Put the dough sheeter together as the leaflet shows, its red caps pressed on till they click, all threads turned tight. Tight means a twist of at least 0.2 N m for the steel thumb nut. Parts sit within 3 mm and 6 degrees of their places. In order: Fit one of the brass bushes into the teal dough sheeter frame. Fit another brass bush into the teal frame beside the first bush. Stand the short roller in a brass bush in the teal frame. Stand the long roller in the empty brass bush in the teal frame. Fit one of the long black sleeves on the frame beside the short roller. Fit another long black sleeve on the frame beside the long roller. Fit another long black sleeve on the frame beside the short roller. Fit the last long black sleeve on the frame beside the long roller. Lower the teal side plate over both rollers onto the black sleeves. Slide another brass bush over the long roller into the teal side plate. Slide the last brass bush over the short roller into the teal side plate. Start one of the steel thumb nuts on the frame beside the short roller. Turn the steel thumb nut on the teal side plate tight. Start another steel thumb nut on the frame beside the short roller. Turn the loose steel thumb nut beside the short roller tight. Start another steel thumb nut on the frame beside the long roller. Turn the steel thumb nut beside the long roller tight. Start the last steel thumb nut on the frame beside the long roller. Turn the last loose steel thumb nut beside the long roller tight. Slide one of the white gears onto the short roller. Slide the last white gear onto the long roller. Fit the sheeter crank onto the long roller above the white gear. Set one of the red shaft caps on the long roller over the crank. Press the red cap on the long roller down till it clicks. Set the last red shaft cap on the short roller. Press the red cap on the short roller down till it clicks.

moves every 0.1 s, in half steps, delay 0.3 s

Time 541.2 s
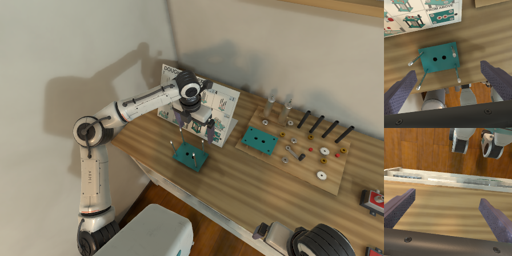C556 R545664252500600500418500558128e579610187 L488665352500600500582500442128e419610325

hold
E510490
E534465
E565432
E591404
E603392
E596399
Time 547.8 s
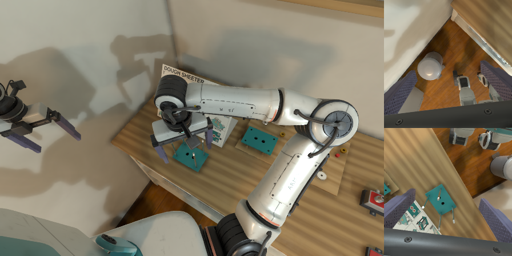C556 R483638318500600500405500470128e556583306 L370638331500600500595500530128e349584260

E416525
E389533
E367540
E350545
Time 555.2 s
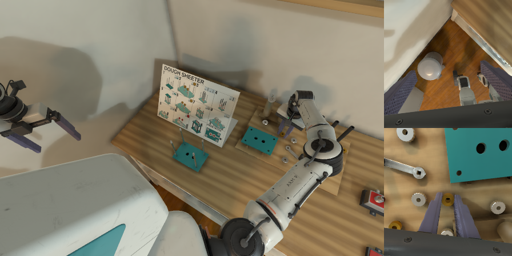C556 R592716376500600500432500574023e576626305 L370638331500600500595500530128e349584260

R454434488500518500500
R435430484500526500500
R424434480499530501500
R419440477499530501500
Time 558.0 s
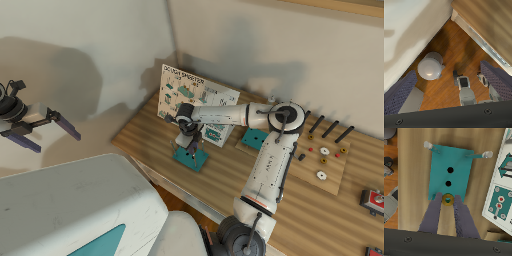C556 R483700348500600499554501584023e551611324 L370638331500600500595500530128e349584260

R501514499
R501504499
hold
hold
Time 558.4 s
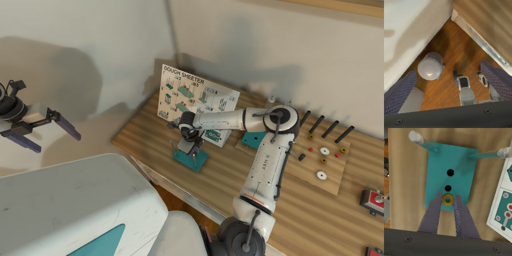C556 R483707348500600500554500584023e550614325 L370638331500600500595500530128e349584260

R493506504
R487516507
R487522507
R491524505
R497520503
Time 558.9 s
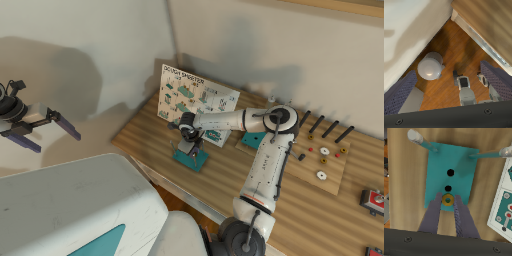C556 R482708349500600500554500584023e549615326 L370638331500600500595500530128e349584260

R499514501
R499510501
R500508500
R500508500
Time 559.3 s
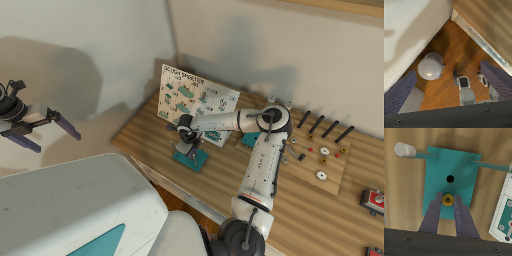C556 R481713350500600500554500584023e547617327 L370638331500600500595500530128e349584260

R500506500
R500504500
hold
hold
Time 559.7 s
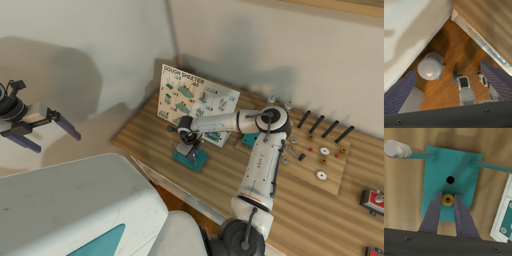C556 R480715350500600500554500584023e546618328 L370638331500600500595500530128e349584260

R500498500
R501494499
hold
R500502500
R499506501
R500508500
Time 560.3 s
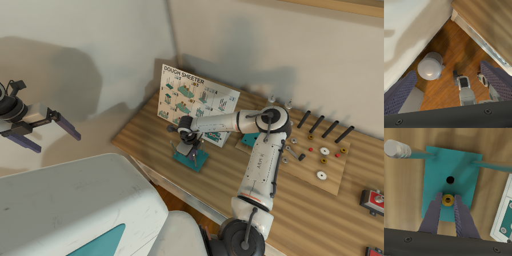C556 R481715350500600500554500584023e547618328 L370638331500600500595500530128e349584260

hold
hold
hold
R500504500
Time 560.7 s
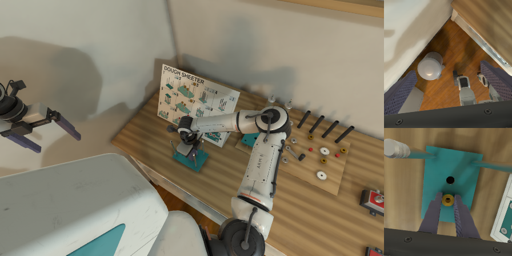C556 R481716350500600500554500584023e547619328 L370638331500600500595500530128e349584260

R500508500
hold
R500502500
hold
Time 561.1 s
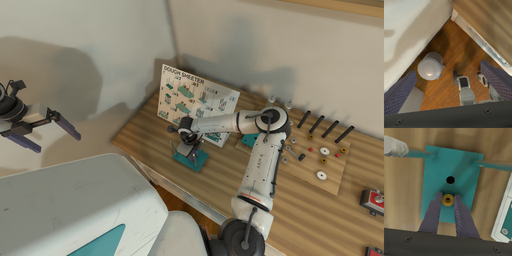C556 R481717350500600500554500584023e546619328 L370638331500600500595500530128e349584260

hold
R500500500500500500518
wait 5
R500494500
R500480500e500482497
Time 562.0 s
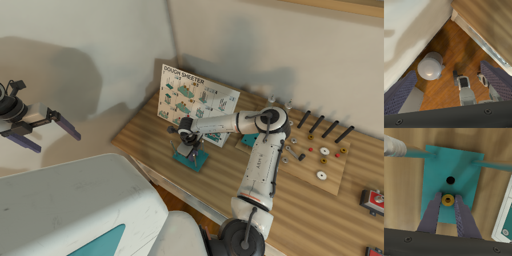C556 R481717350500600500554500584042e546619328 L370638331500600500595500530128e349584260

R500462500e502478496
R500446500e509476492
R500428500
R500410500
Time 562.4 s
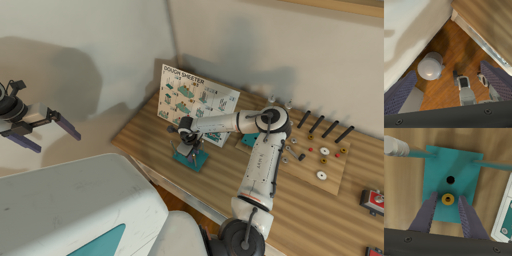C556 R481715350500600500554500584041e546617328 L370638331500600500595500530128e349584260

R500402500
R500400500
R504400499
R513402499500502500500e511458479
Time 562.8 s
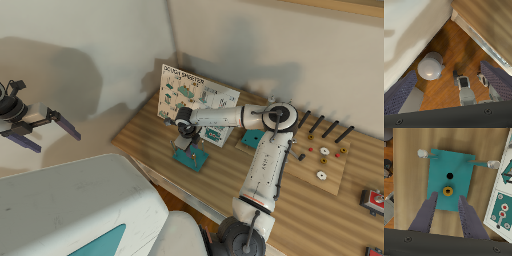C556 R481699350499600500554500584041e549611325 L370638331500600500595500530128e349584260

R537420498500506500500e528470471
R570446495499510499500
R592470493499514499500
R601486494500518500500
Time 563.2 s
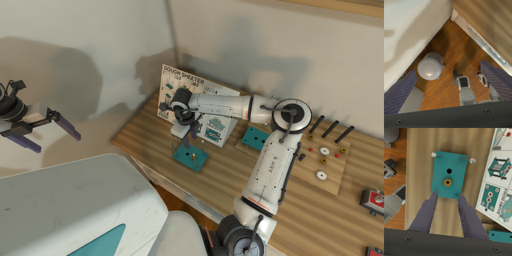C556 R482676349499600500554500584041e552603321 L370638331500600500595500530128e349584260

R602498492499520499500
R601502491499520499500
R601506494499522499500
R602510492499522499500
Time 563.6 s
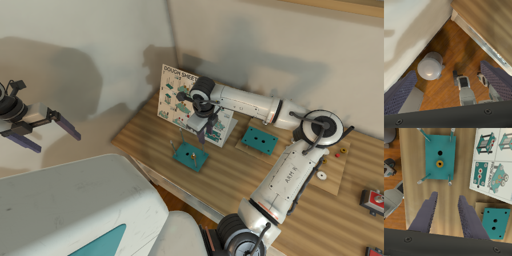C556 R500668348499600501563500578041e567605311 L370638331500600500595500530128e350584260

R602512492500520497500
R601514494500520497500
R601516494500522497500
R601520494499522499500
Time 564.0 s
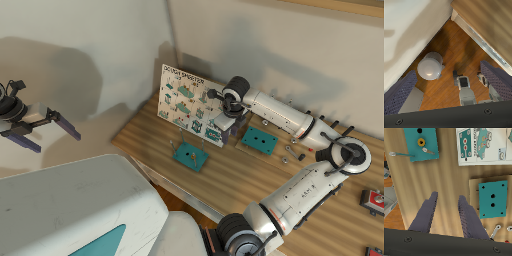C556 R523669346499600500575501566041e580615298 L370638331500600500595500530128e349584260

R601522494499520499500
R599522492500520497500
R599522492500522497500e510538458
R599524495501522499500e507538463
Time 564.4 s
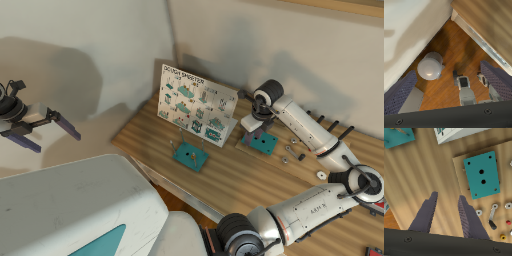C556 R546673345499600500585501553041e587626285 L370638331500600500595500530128e349584260

R598526494501520499500e504532469
R598528494499520499500e505514468
R598530494499520499500e504508475
R596532495500520497500
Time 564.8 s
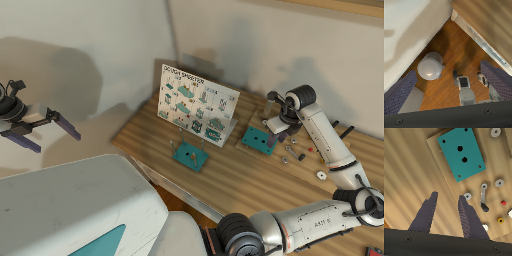C556 R571679343499600500593501537041e590637273 L370638331500600500595500530128e349584260

R594534495500522497500
R595538494501522499500
R594540495501520499500
R592544496500520497500e498502504
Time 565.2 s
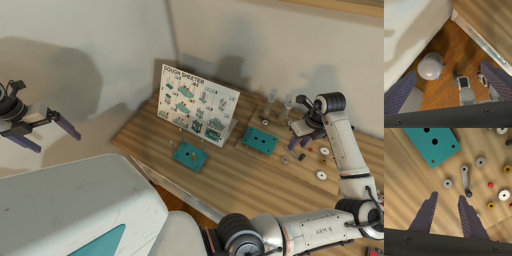C556 R590685342499600500597501524041e591638270 L370638331500600500595500530128e349584260

R588550497500520497500e497504511
R584556496501518499500e498496515
R570558495501514499500
R547556500500508497500
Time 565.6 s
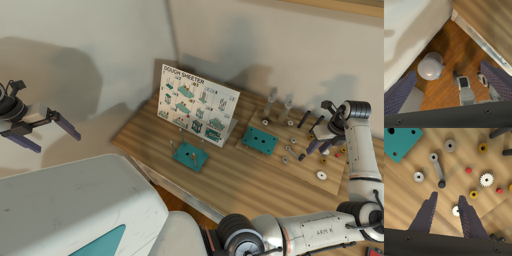C556 R611694340499600499600501507041e591638269 L370638331500600500595500530128e349584260

R527548502502504496500
R511534503
R504520502
R501508501
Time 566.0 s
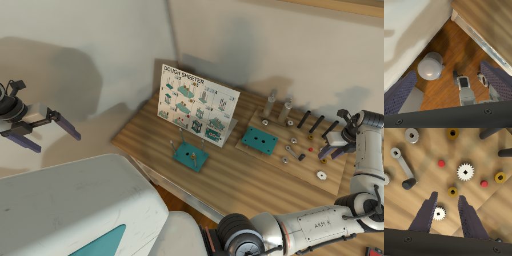C556 R627708339499600499600501496041e590636274 L370638331500600500595500530128e349584260

hold
hold
hold
R500510500
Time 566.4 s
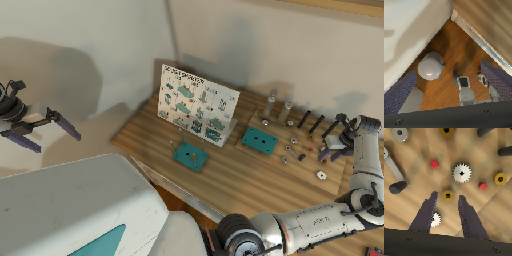C556 R628712339500600500600500496041e590636274 L370638331500600500595500530128e349584260

R501520501
R501520501
R500516500
R499514499
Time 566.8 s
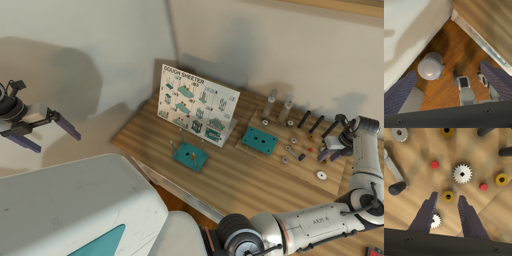C556 R628713339500600500600500496041e590636274 L370638331500600500595500530128e349584260

R500510500e501488507
hold
hold
hold
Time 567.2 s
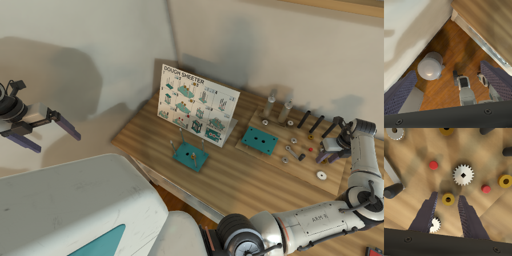C556 R628717339500600500600500496041e590636275 L370638331500600500595500530128e349584260

hold
R500500500500500500460
hold
hold
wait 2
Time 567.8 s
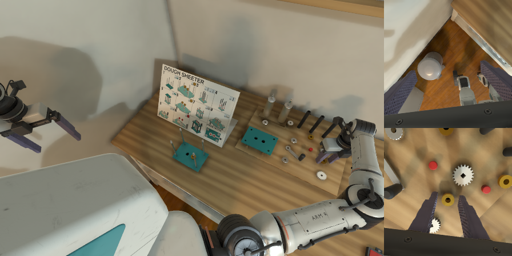C556 R628717339500600500600500496041e590634276 L370638331500600500595500530128e349584260

hold
R500498500
R500486500
R496472501
R484456501499498501500
R469444502499496501500
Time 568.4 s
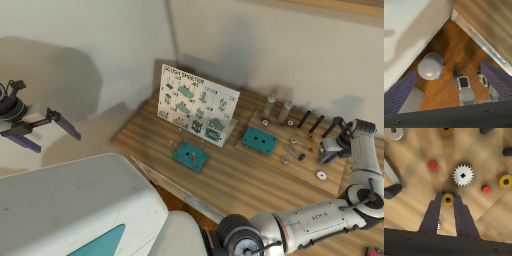C556 R628717339500600500600500496024e590634275 L370638331500600500595500530128e349584260

R445438505500490500500
R425436507500484500500
R413440507499480501500
R406448508499480501500
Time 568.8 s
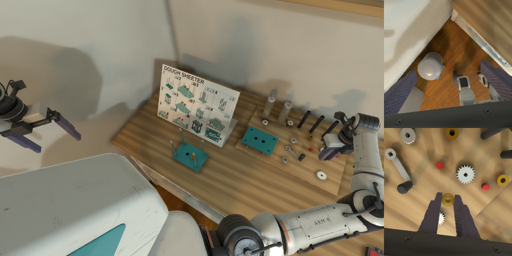C556 R624708339500600500600500497024e591635272 L370638331500600500595500530128e349584260

R402454509499480501500
R399458509499478501500
R396462509500478503500
R395464510498478504500e496496525
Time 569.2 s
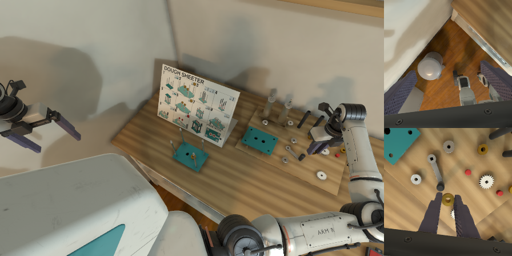C556 R606694341501600500599499511024e592636267 L370638331500600500595500530128e349584260

R395466510497478503500
R395470510499478501500
R396472509500478503500
R396472509500480503500
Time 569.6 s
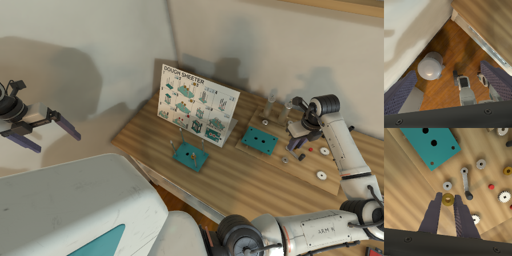C556 R583685343501600500596499528024e591634270 L370638331500600500595500530128e349584260

R395474510499480501500
R395476510499478501500
R395478510501478501500
R394480509501478501500
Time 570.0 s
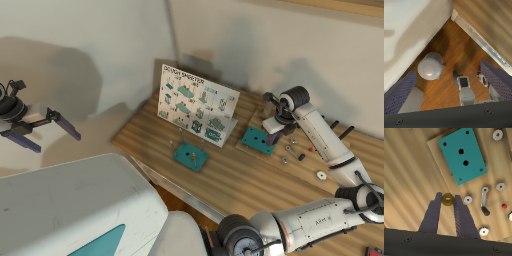C556 R560679345500600500590500543024e590630279 L370638331500600500595500530128e349584260

R394482509499480501500
R395482510499480501500e460456562
R393484512500478503500e454458562
R393486512501478501500e444460563
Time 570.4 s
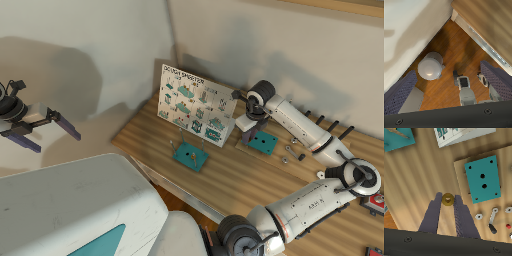C556 R537674347501600500582499558024e584623292 L370638331500600500595500530128e349584260

R394494509501480501500
R395494510501480501500
R395500510500478503500
R394506509500480503500
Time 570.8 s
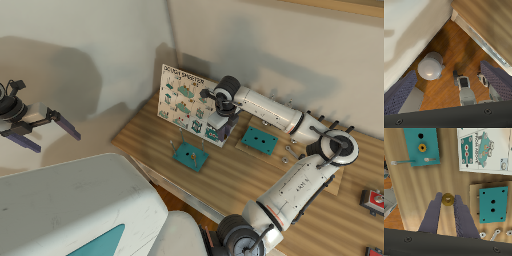C556 R513670350501600499571500570024e573613307 L370638331500600500595500530128e349584260

R398522510501484501500
R409540511501486501500
R443570506501492501500
R477596502e482530516
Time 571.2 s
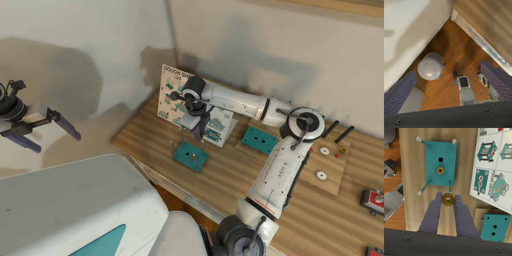C556 R489670352500600499559500581024e557608320 L370638331500600500595500530128e350584260

R496606501e495534510
R501604501
R503590500
R501570499
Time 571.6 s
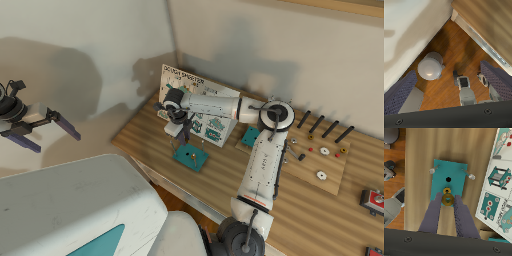C556 R475685353500600500554500584024e545612327 L370638331500600500595500530128e349584260

R500548500
R500532500
R500516500
hold
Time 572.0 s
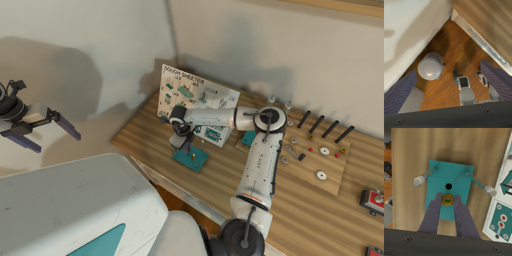C556 R475707353500600500554500584024e544621329 L370638331500600500595500530128e349584260

R500498500
hold
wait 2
R493506504
R487514509
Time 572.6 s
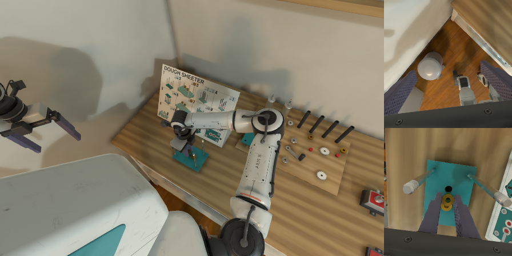C556 R475710353500600500554500584024e544622329 L370638331500600500595500530128e349584260

R488518508
R493518504
R496514501
R499510501
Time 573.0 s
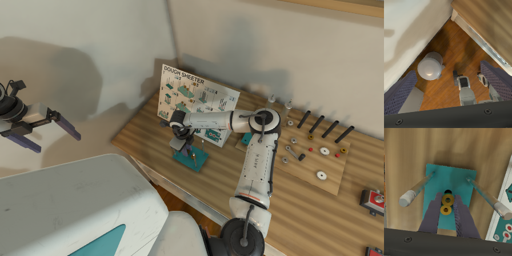C556 R473712354500600500554500584024e542623330 L370638331500600500595500530128e349584260

R501510501
R501508501
R500504500
hold
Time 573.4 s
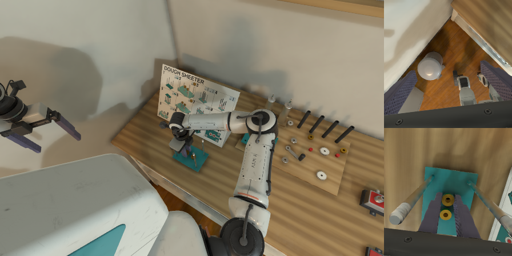C556 R473715355500600500554500584024e541625331 L370638331500600500595500530128e349584260

hold
R501498499
R501494499
hold
R500500500
R500506500
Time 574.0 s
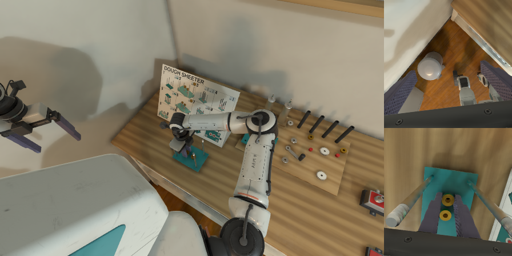C556 R473715355500600500554500584024e541625331 L370638331500600500595500530128e349584260

R500508500
hold
hold
hold
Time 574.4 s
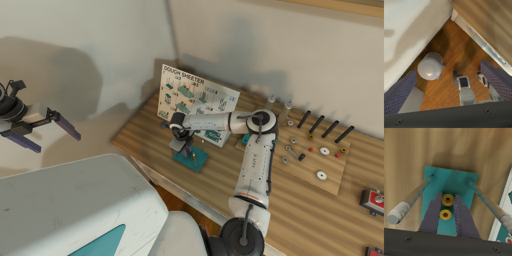C556 R473715354500600500554500584024e541625331 L370638331500600500595500530128e349584260

R500506500
R500508500
R500506500
hold
hold
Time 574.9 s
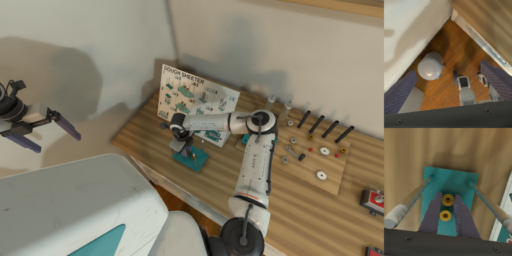C556 R473716354500600500554500584024e541626331 L370638331500600500595500530128e349584260

R501500499500500500528
hold
R500500500
hold
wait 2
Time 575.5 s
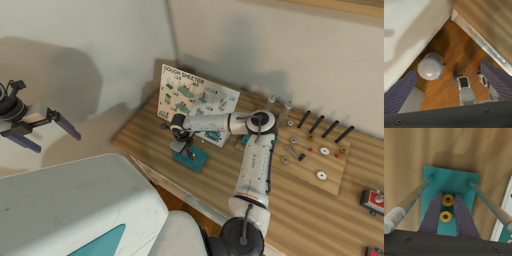C556 R473717354500600500554500584024e541626331 L370638331500600500595500530128e349584260

R500498500
R500486500
R500472500
R500454500
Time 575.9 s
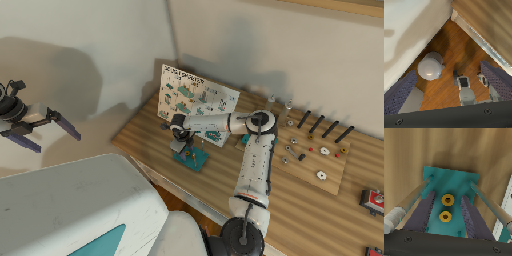C556 R473717354500600500554500584052e541626331 L370638331500600500595500530128e349584260

R500436500e509468495
R501418501e512458492
R507406499500502500500e516454488
R523404501503508503500
